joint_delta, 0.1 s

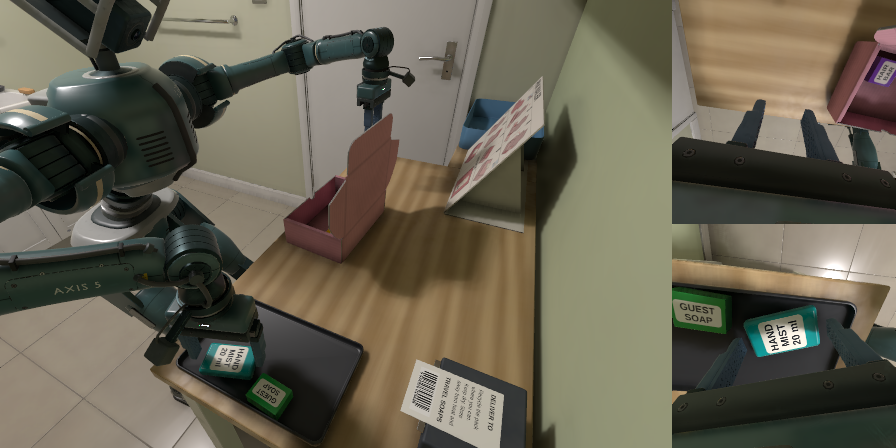R joints 114 71 -122 112 93 -80 122, 400 -351 33, -1 -1 -100, -99 -12 2, 97. L joints 103 45 -89 78 97 -102 17, 532 286 170, 0 0 -100, -29 -96 0, 44. Torso joints 286. Base. Camera 643 -589 509, -20 77 -61, 97 23 -2

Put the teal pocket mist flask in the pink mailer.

R482498496498488518502498 B500500500
